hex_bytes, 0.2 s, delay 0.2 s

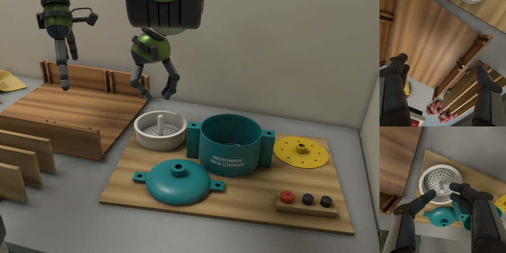R -68 417 829, 11 99 -2, 95 -10 31, 25, tips 0 -21 145, 12 21 146, -12 21 146. L -278 355 828, 2 100 8, 18 7 -98, 126, tips 0 75 145, 12 -74 147, -12 -74 147. Base. Camera 1340, 1 52 85, 100 -3 0

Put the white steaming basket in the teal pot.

7C480C81A7EE7D49AAC3F800800800800800800800800800800800800800800800000800800800800800800800800800800800800
